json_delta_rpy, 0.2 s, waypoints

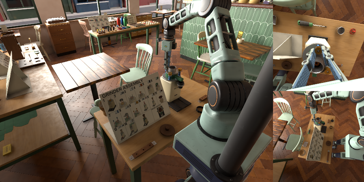R 567 -260 260, 0 -1 -100, 39 -92 1, 23. Base. Camera -136 486 734, 68 -46 -57, -58 -82 -3

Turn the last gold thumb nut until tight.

{"arm": {"position": {"x": 0.2, "y": 1.2, "z": 0.6}, "rotation": {"roll": 0.0, "pitch": -0.1, "yaw": -3.1}, "grip": 0.09}, "base": {"forward": 0.0, "left": 0.1, "turn_left": 0.0}}
